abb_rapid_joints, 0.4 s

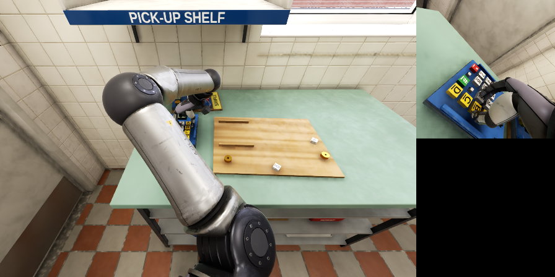R joints 127 12 -79 96 86 -87 -121, 353 -489 52, -2 -1 -100, 96 28 -3, 32, tips 13 17 104, 21 61 106, 6 63 106, -9 33 56. Torso joints 581. Base. Head -67 45. Camera 81 -76 458, 28 -65 -70, -92 -39 0
MoveAbsJ [127.3,11.9,-79.3,96.4,85.6,-87.1,-121.0], vmax, fine, tool0;
g_MoveTo 32.0;
Set_thumb [12.8,17.3,104.3];
Set_index [20.6,61.2,105.7];
Set_middle [6.0,62.6,105.7];
Set_ring [-8.7,33.4,55.5];
Set_torso [581.4];
Set_base [0.0,0.0,0.0];
Set_head [-66.9,44.6];

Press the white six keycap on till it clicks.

MoveAbsJ [128.6,8.6,-81.2,98.9,85.2,-85.4,-115.1], vmax, fine, tool0;
g_MoveTo 35.0;
Set_thumb [12.7,17.4,104.3];
Set_index [20.2,63.9,106.5];
Set_middle [5.7,65.6,107.5];
Set_ring [-8.7,33.4,55.6];
Set_base [0.1,0.0,0.0];
